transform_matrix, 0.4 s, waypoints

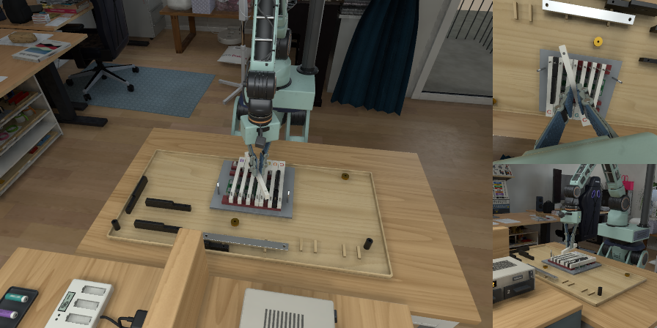R 466 -4 131, 0 0 -100, 39 -92 0, 11. Base. Camera 1150 57 779, -73 -10 -68, -14 99 0
matrix: 0.922 0.388 0.004 0.466 0.388 -0.922 0.002 -0.004 0.005 0.000 -1.000 0.131; gripper: 0.011
base: 0.000 0.000 0.000

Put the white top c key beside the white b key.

matrix: 1.000 0.011 -0.005 0.435 0.011 -1.000 -0.001 -0.087 -0.005 0.001 -1.000 0.110; gripper: 0.000
